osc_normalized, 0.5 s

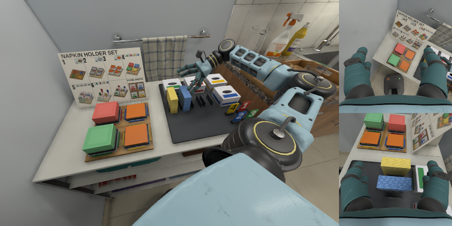R 430 -440 177, 39 71 -59, 90 -43 7, 112, tips 18 -72 128, 19 72 128, -19 71 128, -19 -72 128. L 445 30 610, 64 -7 -77, -4 -100 6, 112, tips 19 66 131, 19 -66 131, -19 -66 131, -19 66 131. Base. Head -41 49. Camera 111 -54 501, 49 -43 -75, -66 -75 0

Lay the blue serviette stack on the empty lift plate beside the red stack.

[-0.016, -0.040, -0.150, 0.081, 0.025, -0.062, -1.00, 0.000, 0.000, 0.000, 0.000, 0.000, 0.000, 0.000, 0.000, 0.000, 0.000, 0.000, 0.000, 0.000, 0.000, 0.000, 0.000, 0.000, 0.000, -1.00, 0.000, 0.000, 0.000, 0.000, 0.000, 0.000, 0.000, 0.000, 0.000, 0.000, 0.000, 0.000, 0.000, 0.000, 0.000, 0.000, 0.000]
